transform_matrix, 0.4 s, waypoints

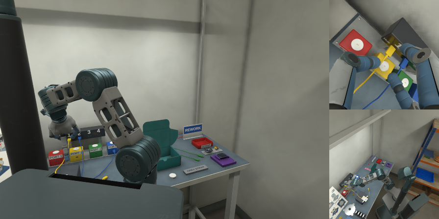R 467 517 148, 52 28 -81, 53 -85 4, 26, tips 0 -22 158, 53 0 166, 0 22 158, -127 0 135. Base. Camera -305 -121 543, 94 18 -27, 19 -98 0
matrix: 0.672 0.528 0.519 0.467 0.448 -0.848 0.283 0.517 0.590 0.043 -0.807 0.148; gripper: 0.026; thumb: 0.000 -0.022 0.158; index: 0.053 0.000 0.166; middle: 0.000 0.022 0.158; ring: -0.127 0.000 0.135
base: 0.000 0.000 0.000

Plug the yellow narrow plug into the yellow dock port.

matrix: 0.843 0.332 0.422 0.439 0.276 -0.942 0.189 0.449 0.461 -0.043 -0.887 0.171; gripper: 0.025; index: 0.028 0.000 0.160
